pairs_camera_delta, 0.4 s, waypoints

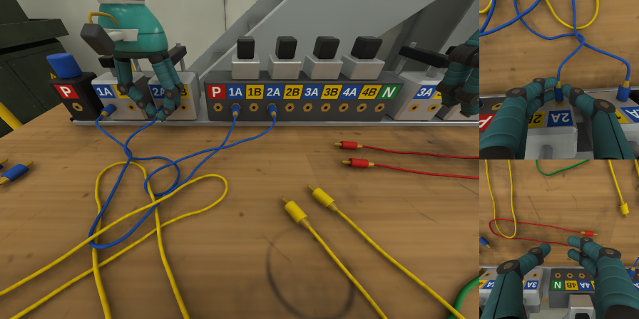R 277 -71 194, 0 74 68, -100 4 -4, 25, tips 0 -22 146, 12 21 146, -12 21 147. L -151 -92 318, -1 74 67, -99 -8 8, 6, tips 0 12 144, 12 -10 146, -12 -12 146. Base. Head 0 43. Camera 203, 0 -73 -68

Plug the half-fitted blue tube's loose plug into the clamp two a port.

R: position x=+0 y=+0 z=+1 rotation rx=-0.1 ry=+0.0 rz=+0.0 grip=+1 thumb thumb_x=+0 thumb_y=+0 thumb_z=+0 index index_x=+0 index_y=+0 index_z=+0 middle middle_x=+0 middle_y=+0 middle_z=+0 | L: position x=+0 y=-11 z=+10 rotation rx=+0.5 ry=+0.0 rz=-0.2 grip=-6 thumb thumb_x=+0 thumb_y=-26 thumb_z=-14 index index_x=+0 index_y=+20 index_z=-10 middle middle_x=+0 middle_y=+21 middle_z=-10 | base forward=+0 left=+0 turn_left=+0.0 | head pan=+0.1 tilt=-0.1
